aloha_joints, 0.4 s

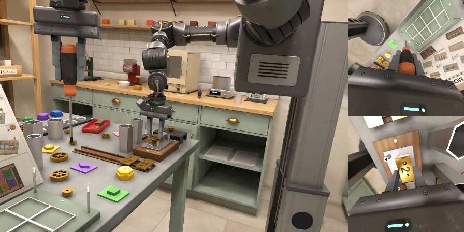R joints 88 5 -115 109 -67 -10 -66, 404 -59 71, 0 0 -100, 98 -20 0, 36. L joints 134 51 -129 113 -78 23 77, 460 400 329, 0 0 -100, 93 37 0, 29. Torso joints 875. Base. Camera 149 869 388, 19 -95 -24, -97 -21 7
[2.336, 0.897, -2.248, 1.977, -1.358, 0.394, 1.339, 0.26, 1.530, 0.092, -2.009, 1.903, -1.163, -0.176, -1.154, 0.33, 0.875, 0.000, 0.000, 0.000]

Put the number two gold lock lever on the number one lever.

[2.336, 0.897, -2.248, 1.977, -1.358, 0.395, 1.339, 0.00, 1.499, 0.086, -2.026, 1.871, -1.148, -0.199, -1.180, 0.00, 0.875, 0.000, 0.000, 0.000]
